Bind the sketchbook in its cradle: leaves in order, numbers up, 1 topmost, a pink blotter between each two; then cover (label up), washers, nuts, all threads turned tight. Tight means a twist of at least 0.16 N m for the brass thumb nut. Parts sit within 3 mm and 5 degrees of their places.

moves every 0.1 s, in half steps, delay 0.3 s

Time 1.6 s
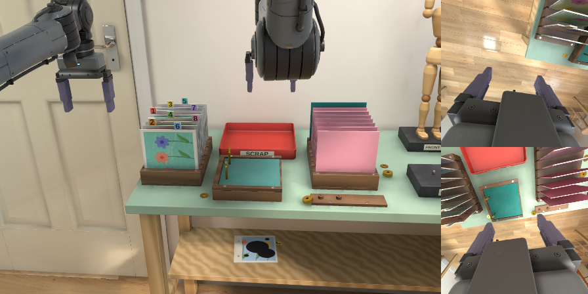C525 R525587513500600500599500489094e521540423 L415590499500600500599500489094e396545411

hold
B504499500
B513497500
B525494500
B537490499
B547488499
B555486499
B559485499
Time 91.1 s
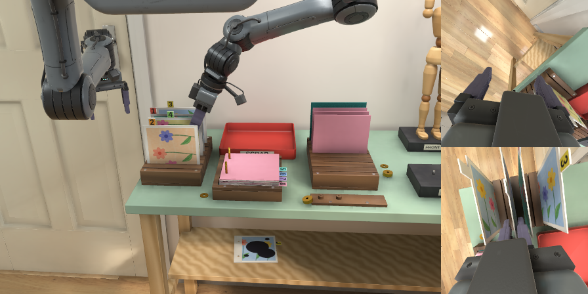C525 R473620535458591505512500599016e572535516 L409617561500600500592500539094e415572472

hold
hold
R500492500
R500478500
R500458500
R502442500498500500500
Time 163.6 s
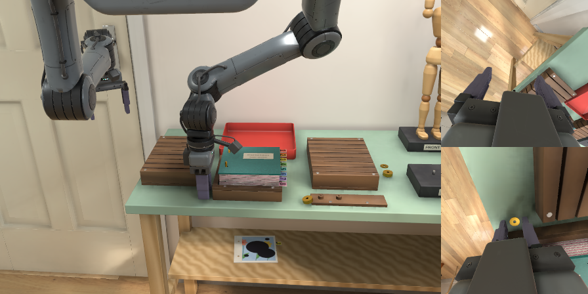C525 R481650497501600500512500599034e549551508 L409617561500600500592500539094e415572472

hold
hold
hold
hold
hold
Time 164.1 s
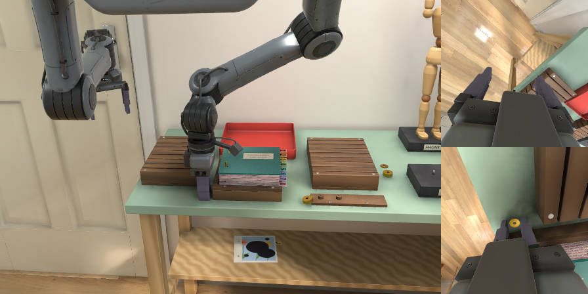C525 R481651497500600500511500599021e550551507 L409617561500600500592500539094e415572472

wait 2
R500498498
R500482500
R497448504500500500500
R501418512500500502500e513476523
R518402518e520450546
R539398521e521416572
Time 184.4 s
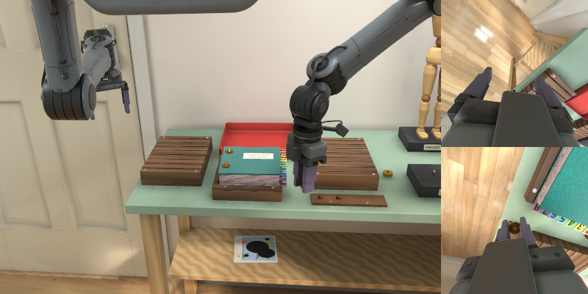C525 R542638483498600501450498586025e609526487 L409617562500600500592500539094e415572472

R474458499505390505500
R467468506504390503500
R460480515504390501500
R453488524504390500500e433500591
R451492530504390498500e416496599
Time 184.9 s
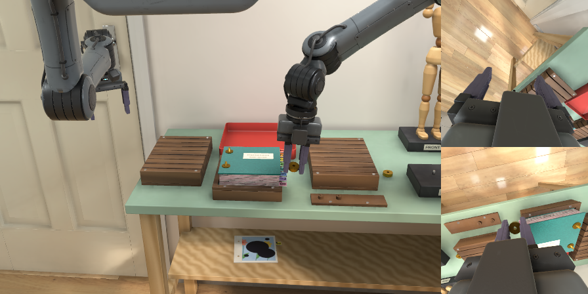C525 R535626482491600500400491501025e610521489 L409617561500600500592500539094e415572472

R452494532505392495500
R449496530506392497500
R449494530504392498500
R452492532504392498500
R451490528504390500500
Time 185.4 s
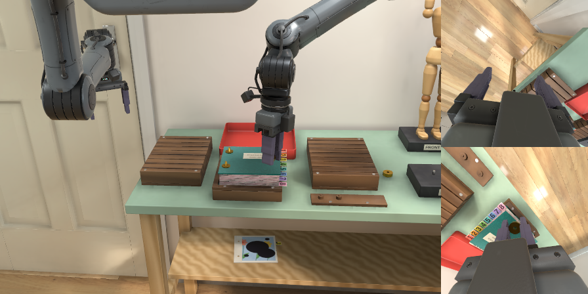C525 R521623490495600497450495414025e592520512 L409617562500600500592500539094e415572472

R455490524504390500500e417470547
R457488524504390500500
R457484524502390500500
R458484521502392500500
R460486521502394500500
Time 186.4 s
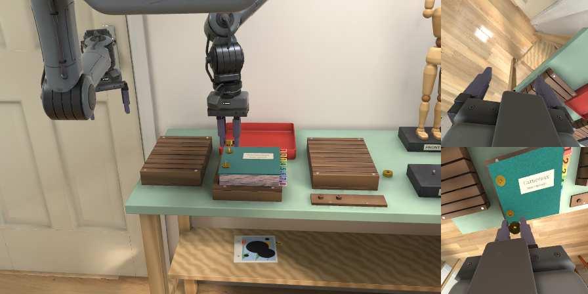C525 R498617503501600500600499490025e550506534 L409617561500600500592500539094e415572472

R498506500
R500504500
hold
hold
hold
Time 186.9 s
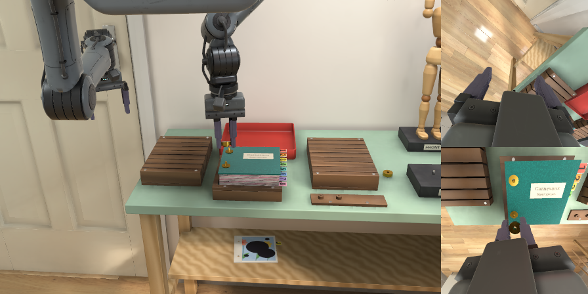C525 R496619504500600500600500506025e547505535 L409617561500600500592500539094e415572472

R498504500508500501500
R498512500520500501500
R498522500532500502500
R498526500541500503500
R498522500537500505500
R498516500527500505500
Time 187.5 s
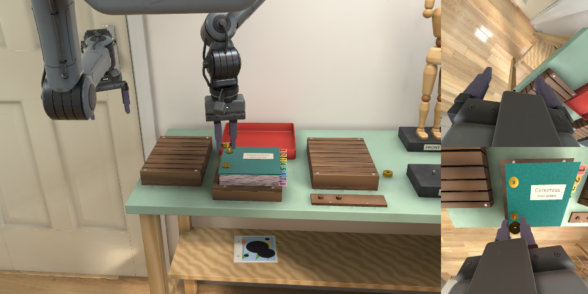C525 R496620504500600507600500506025e545507535 L409617562500600500592500539094e415572472

R500510502514500502500
hold
hold
R500500500
hold
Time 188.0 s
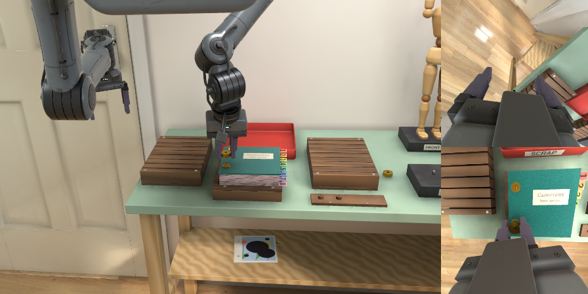C525 R495626504496594534600502506025e535516532 L409617561500600500592500539094e415572472

hold
R500508500
R500516502
R500514502
R500510500
R500508500
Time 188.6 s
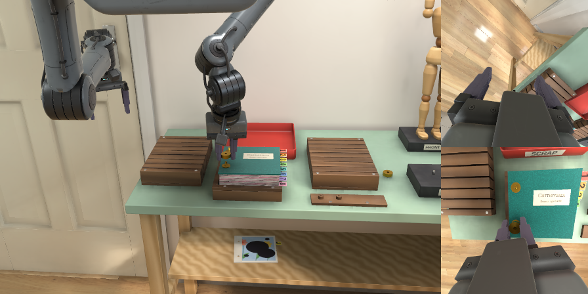C525 R495627504496594534600502506025e535517531 L409617561500600500592500539094e415572472

R500506500
R500506500
R500508500
R500508500
R500506500
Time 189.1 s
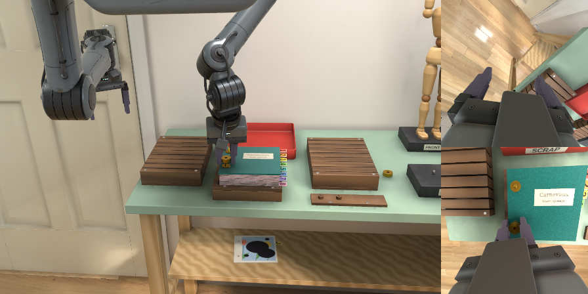C525 R495630504496594534600502506025e535518531 L409617561500600500592500539094e415572472

R500504500
hold
hold
R500500500
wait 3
R500500500500500500510
R500500500500500500509
hold
hold
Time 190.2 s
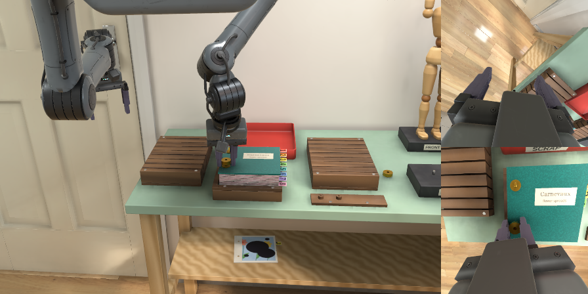C525 R495631504496594534600502506025e534519531 L409617561500600500592500539094e415572472

R500500500496500499500
R502502498484502498500
R501504496471506498500
R501502496468506498500
R499498494468506498500
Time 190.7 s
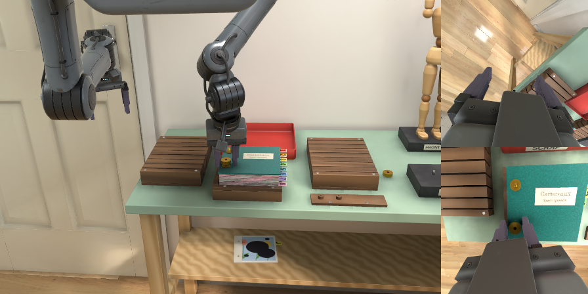C525 R495631504497595531600501506034e535518531 L409617561500600500592500539094e415572472

R501498496471504498500
R500498496476504499500
hold
hold
hold
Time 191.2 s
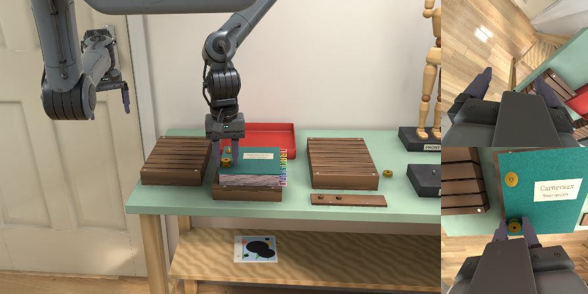C525 R496631503500600504600500501034e542513533 L409617561500600500592500539094e415572472

hold
R500500500500500500485
hold
hold
hold
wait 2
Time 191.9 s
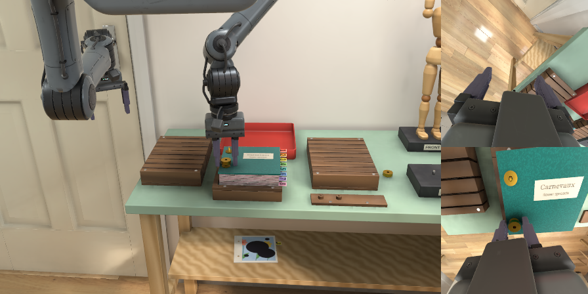C525 R496631503500600500600500500034e543512533 L409617561500600500592500539094e415572472

R500500500500502500500
R500500500500540500492
R500502500500588500500
R500502500500612500500
R500502500500618500500
R500502500500618500500
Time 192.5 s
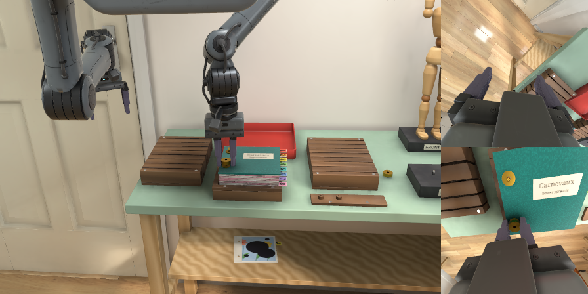C525 R495631503500600500599500488025e545513533 L409617561500600500592500539094e415572472

R500502500500618500500
R500502500500618500500
R500502500500618500500
R500502500502618500500
R500502500502618500500
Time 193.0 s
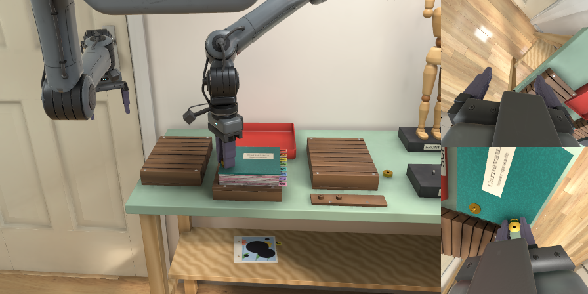C525 R495631503500600500534500406025e555524527 L409617561500600500592500539094e415572472

R500502500500618500500
R500502500500618500500
R500502500502618500500
R500502500502620500500
R500502500500618500500e508518481
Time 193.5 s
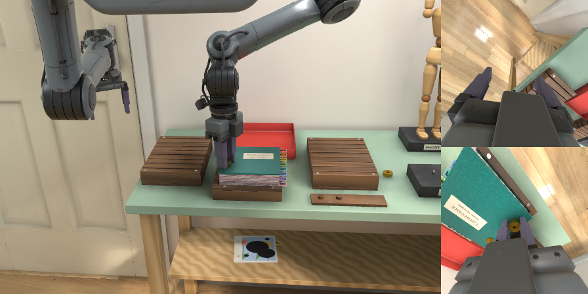C525 R496631502500600500431500428025e562535519 L409617561500600500592500539094e415572472

R502502500500618500500e503508492
R502502500500618500500e500500500
R502502500500618500500e498498502
R500502500502618500500e498500500
R500502500502618500500e498500500
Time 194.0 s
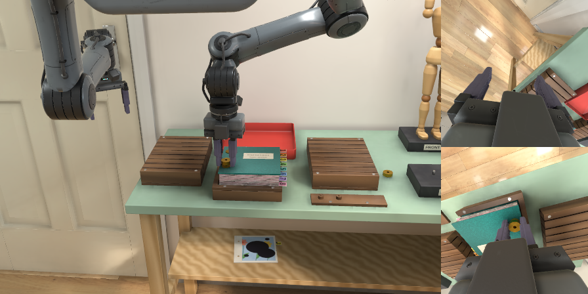C525 R495631502500600500405500531025e566541513 L409617561500600500592500539094e415572472

R502502500500620500500e500504496
R502502500500618500500e500502500
R502502500500618500500e499496504
R502502500500618500500e500500498
R500502500502618500500e498500500
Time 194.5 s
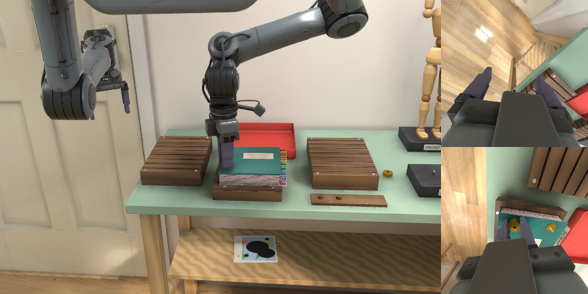C525 R495631502500600500487500599025e566542513 L409617561500600500592500539094e415572472

R500502500502620500500e501506494
R500502500500618500500
R502502500500614500510
R502502500500578500509e504518481
R502502500500532500500
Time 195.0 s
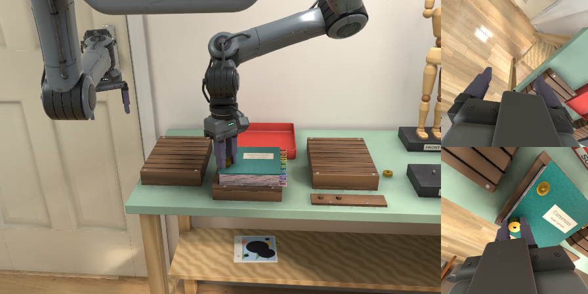C525 R495631503500600500584500554025e566542513 L409617561500600500592500539094e415572472

hold
hold
hold
R498500500500496500500
R498500500500458500500
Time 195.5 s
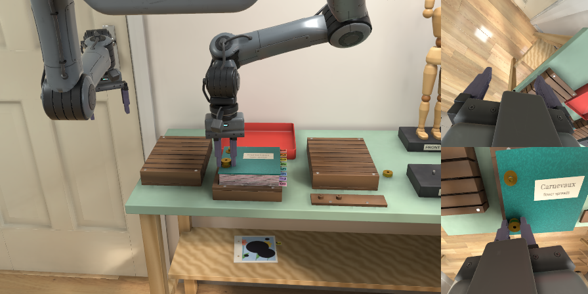C525 R496631502500600500600500499033e567546508 L409617561500600500592500539094e415572472

R498498500500412500500
R500498500500388500500e490470532
R500500500500382500500
R500500500500382500500
R500500500498382500500e484466532
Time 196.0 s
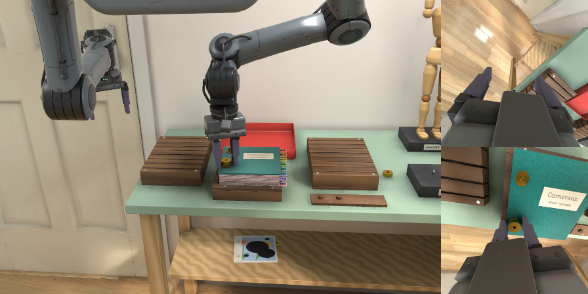C525 R496632502501600500595499532034e566544511 L409617561500600500592500539094e415572472

R500500500498382498500
R500500502500382500500
R500500500500382500500e480462531
R500500498500382500500
R498500500498382500500
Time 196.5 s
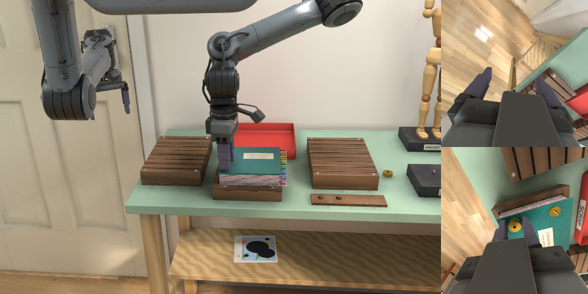C525 R496632502501600500512500599034e562535519 L409617561500600500592500539094e415572472

R500500500498382500500e469458528
R500498500500382500500
R500498500500382500500
R500500500500382500500
R500500500500382500500e479478511
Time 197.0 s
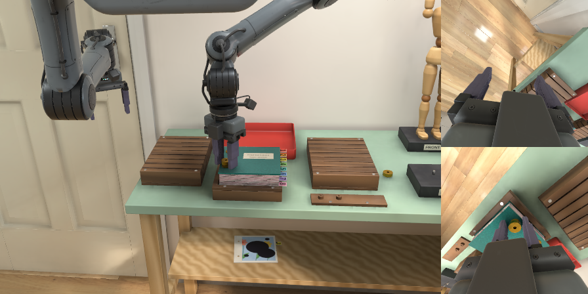C525 R496632502500600500416500554034e555525527 L409617561500600500592500539094e415572472

R500500500500382500500e494494503
R500500500498382500500e498498500
R500500500498382498500e500502500
R500500500500382500500e500500500
R500500500500382500500e502500500
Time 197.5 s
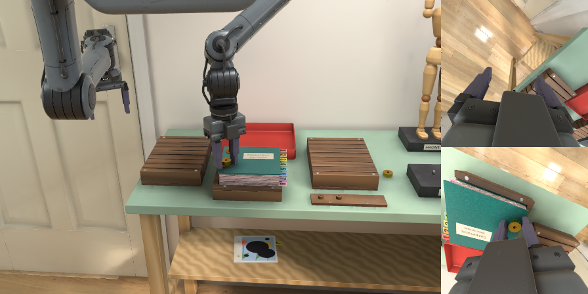C525 R496632502500600500415501448034e548517531 L409617561500600500592500539094e415572472

R500500500500382500500e498498500
R500500500500382500500e498498502
R500500500498382500500e500498502
R500500500498382500500e502500500
R500500502500382500500e488490503
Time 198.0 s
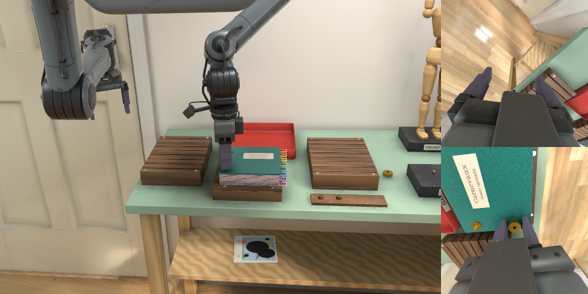C525 R496632502501600500510500400034e548517531 L409617561500600500592500539094e415572472

R500500500500382500500
R500500500500386500500
R500500500500422500500
hold
R502500498498494500500
